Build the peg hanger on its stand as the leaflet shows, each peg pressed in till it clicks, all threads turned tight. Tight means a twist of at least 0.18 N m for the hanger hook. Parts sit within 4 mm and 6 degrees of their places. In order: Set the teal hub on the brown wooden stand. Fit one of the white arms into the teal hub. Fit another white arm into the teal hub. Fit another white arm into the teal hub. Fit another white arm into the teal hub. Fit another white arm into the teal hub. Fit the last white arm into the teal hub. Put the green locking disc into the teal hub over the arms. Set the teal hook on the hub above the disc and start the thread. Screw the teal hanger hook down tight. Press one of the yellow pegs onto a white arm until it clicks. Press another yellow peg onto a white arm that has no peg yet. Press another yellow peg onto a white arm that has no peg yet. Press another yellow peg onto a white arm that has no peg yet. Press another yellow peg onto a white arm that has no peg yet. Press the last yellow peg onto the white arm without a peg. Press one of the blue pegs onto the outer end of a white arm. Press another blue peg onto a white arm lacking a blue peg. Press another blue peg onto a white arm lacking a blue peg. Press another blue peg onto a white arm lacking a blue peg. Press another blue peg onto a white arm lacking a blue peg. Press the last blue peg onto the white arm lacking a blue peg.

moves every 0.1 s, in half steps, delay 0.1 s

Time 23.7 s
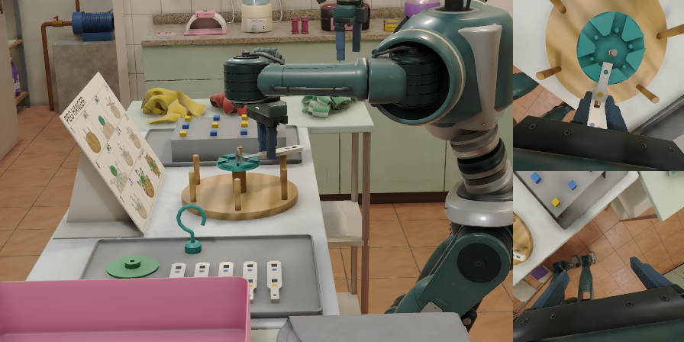C519 R559613799499600499543501590110e633548809 L505656727498600500452499588029e495594653

L500502500500500500500
L500500500
L500492500
L500478500
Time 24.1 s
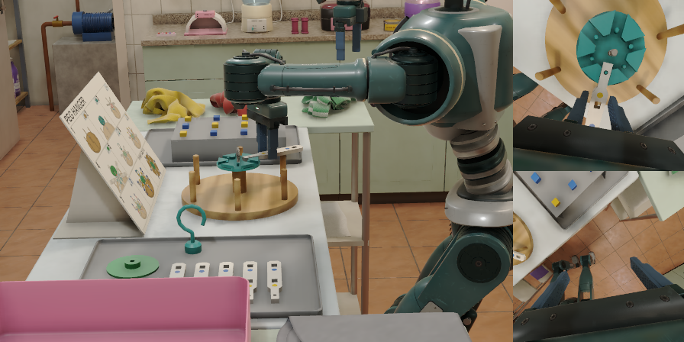C519 R559613799499600499543501590110e633548809 L505656727499600500452499588036e495594653

L499462494500498500500
L500446481500496500500
L500452458500490500500
L501478427500482500500
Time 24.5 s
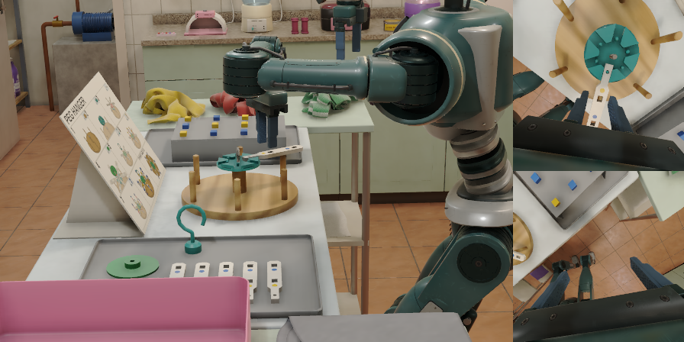C519 R559613799499600499543501590110e633548809 L505646723498600500449499586036e495590648

L499504402500476500500
L500518383500472500500e511502383
L501526373499470498500
L502526368499468498500
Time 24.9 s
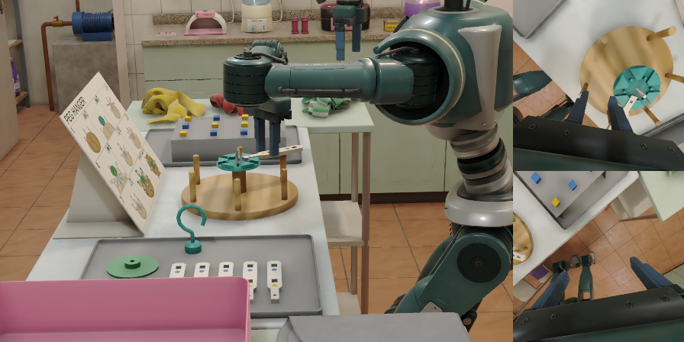C519 R559613799499600499543501590110e633548809 L505649699498600500433499574036e497590624

L501526371499468498500
L501528371499470498500
L501528371499470498500
L501526371499468498500
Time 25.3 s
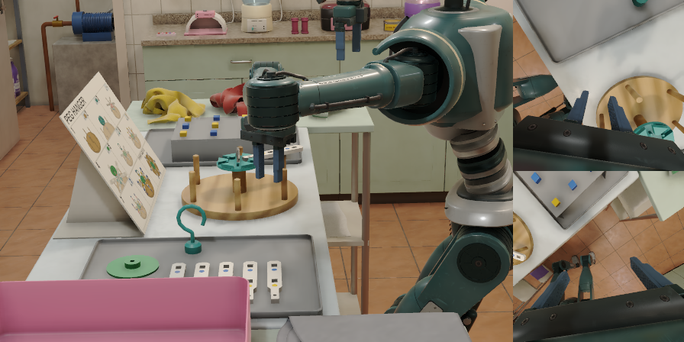C519 R559613799499600499543501590110e633548809 L505655671499600501417499556036e511594596

L500526369499468498500
L500526369500470500500
L501526371498470501500
L500526372497468499500
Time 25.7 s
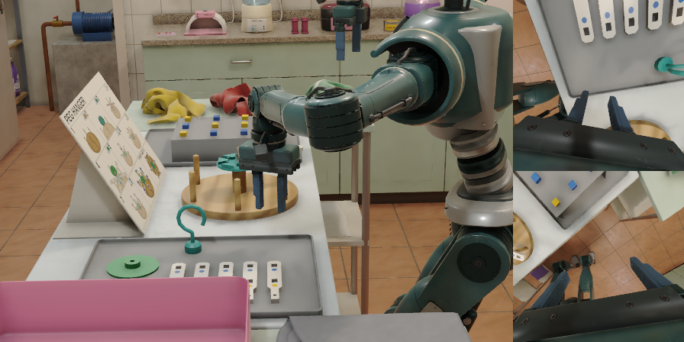C519 R559613799499600499543501590110e633548809 L505660643499600501407499536036e537595575

Re500500500 L500526372499468498500e618500455
L500526372500468500500e613502467
L501524378500470500500e597500479
L501522390497474499500e573494486
